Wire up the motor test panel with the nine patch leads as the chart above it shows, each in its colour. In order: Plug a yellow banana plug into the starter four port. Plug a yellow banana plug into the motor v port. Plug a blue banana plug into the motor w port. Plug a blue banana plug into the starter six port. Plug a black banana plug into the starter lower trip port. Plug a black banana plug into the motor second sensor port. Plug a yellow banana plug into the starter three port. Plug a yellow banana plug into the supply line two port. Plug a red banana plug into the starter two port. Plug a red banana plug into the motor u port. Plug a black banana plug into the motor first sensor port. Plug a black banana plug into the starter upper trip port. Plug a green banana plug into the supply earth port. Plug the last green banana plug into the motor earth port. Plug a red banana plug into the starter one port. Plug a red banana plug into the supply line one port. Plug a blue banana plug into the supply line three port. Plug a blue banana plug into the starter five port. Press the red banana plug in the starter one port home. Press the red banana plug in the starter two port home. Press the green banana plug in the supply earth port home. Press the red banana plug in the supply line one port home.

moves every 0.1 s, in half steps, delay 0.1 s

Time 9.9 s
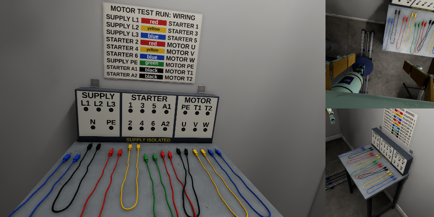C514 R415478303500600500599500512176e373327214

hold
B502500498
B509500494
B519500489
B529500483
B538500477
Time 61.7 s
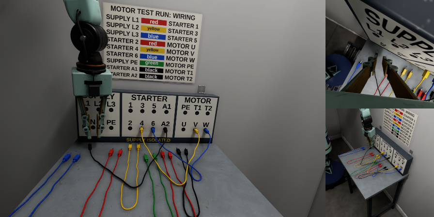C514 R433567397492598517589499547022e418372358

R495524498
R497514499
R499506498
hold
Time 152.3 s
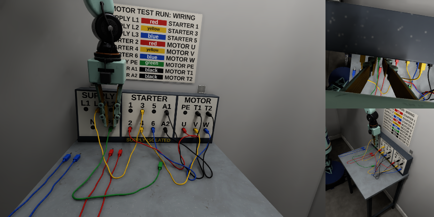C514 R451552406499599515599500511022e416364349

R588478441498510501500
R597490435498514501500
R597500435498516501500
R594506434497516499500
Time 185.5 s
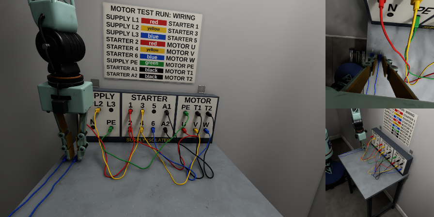C514 R428574376498599513600502506022e411376342

Re485506484
Re487506484
Re487506484
Re485506484
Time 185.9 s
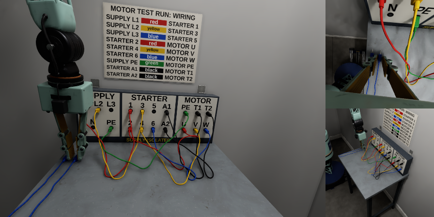C514 R428574376498599513600502506022e408377339

Re485506484
Re486508486
Re488506486
Re488506486
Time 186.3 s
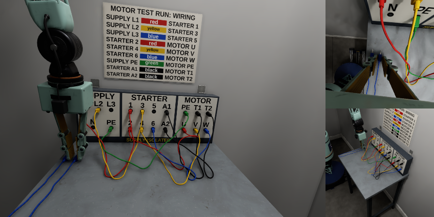C514 R428574376498599513600502506022e405379336

Re488508486
Re488508486
Re488508486
Re488506487
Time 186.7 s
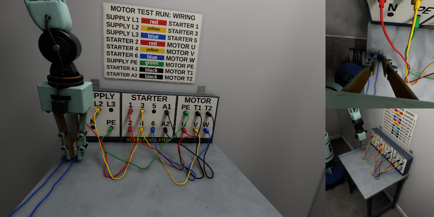C514 R428574376498599513600502506022e402380333

Re488506487
Re489506489
Re489506489
hold
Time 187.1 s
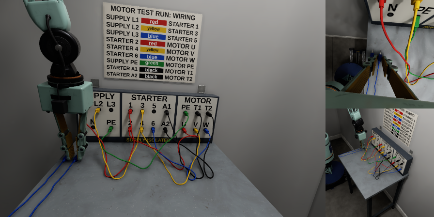C514 R428574376498599513600502506022e400381330

Re492506490
hold
Re492508490
hold
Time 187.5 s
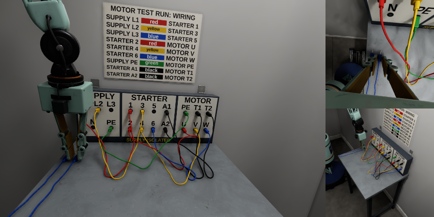C514 R428574376498599513600502506022e398382329

Re493506492
hold
hold
Re497502497
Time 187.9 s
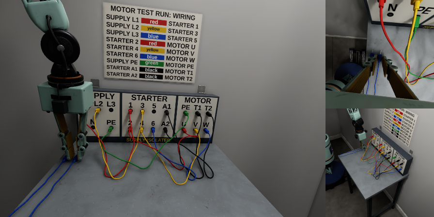C514 R428574376498599513600502506022e397383327

hold
hold
R500500500
hold
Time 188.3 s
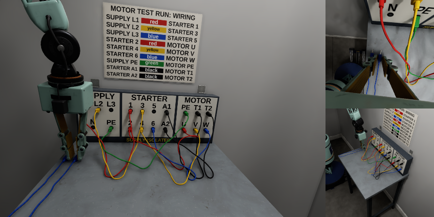C514 R428574376497599513600502506022e397383327

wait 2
R500508500501500497500
R500516500
R497516499501500497500
R500510500
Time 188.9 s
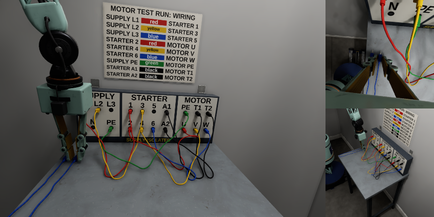C514 R428577375499599514600500506022e398384329

hold
hold
R500502500500500500497
R500502500500500500478
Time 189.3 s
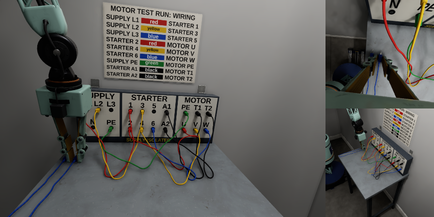C514 R428577375499599514600500506022e398385329

hold
hold
hold
hold
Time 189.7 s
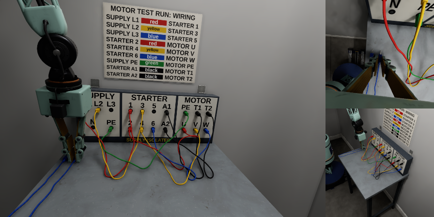C514 R428577375499599514600500506012e398385329

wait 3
R501502502
hold
hold
R501484502
R501462502
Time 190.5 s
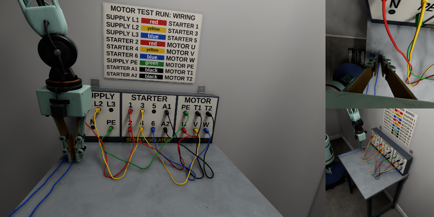C514 R428576376499599514600500506012e397384328

R500432500
R500414500
R499400498
R500398500500498500500
